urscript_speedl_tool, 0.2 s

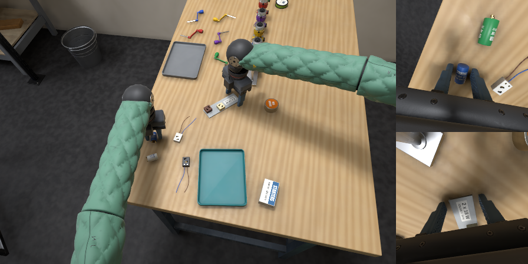R 81 798 626, -5 100 -3, 53 0 -85, 63. L -214 796 465, 0 100 0, 100 0 10, 34. Camera 810, -6 86 51, 100 7 0

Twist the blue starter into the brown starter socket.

speedl(in_tool([0.000, -0.002, 0.004, 0.00, 0.00, 0.00]), a=5) # right
rq_move(201) # right
speedl(in_tool([0.001, -0.005, 0.003, 0.00, 0.00, 0.00]), a=5) # left
rq_move(254) # left
